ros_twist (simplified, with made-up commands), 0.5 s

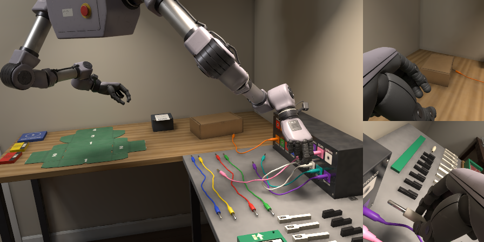R 157 -700 137, 6 -6 -100, -77 -64 0, 6, tips 16 38 123, 22 61 125, 5 58 124, -12 43 56, -28 40 50. L 258 131 253, 11 -66 -75, -97 8 -21, 22, tips 15 -28 124, 22 -65 125, 5 -66 125, -11 -40 66, -27 -38 59. Base. Camera -891 -890 596, 81 51 -29, 51 -86 -6

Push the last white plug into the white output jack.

right_twist: {linear: {x: 0.046, y: -0.050, z: -0.001}, angular: {x: 0.03, y: 0.02, z: -0.05}}
right_gripper: {position: 0.000}
right_thumb: {thumb_x: 0.000, thumb_y: 0.000, thumb_z: 0.000}
right_index: {index_x: 0.000, index_y: 0.000, index_z: 0.000}
right_middle: {middle_x: 0.000, middle_y: 0.000, middle_z: 0.000}
right_ring: {ring_x: 0.000, ring_y: 0.000, ring_z: 0.000}
right_little: {little_x: 0.000, little_y: 0.000, little_z: 0.000}
left_twist: {linear: {x: 0.000, y: 0.000, z: 0.000}, angular: {x: 0.00, y: 0.00, z: 0.00}}
left_gripper: {position: 0.022}
left_thumb: {thumb_x: 0.000, thumb_y: 0.000, thumb_z: 0.000}
left_index: {index_x: 0.000, index_y: 0.000, index_z: 0.000}
left_middle: {middle_x: 0.000, middle_y: 0.000, middle_z: 0.000}
left_ring: {ring_x: 0.000, ring_y: 0.000, ring_z: 0.000}
left_little: {little_x: 0.000, little_y: 0.000, little_z: 0.000}
cmd_vel: {linear: {x: 0.000, y: 0.000}, angular: {z: 0.000}}
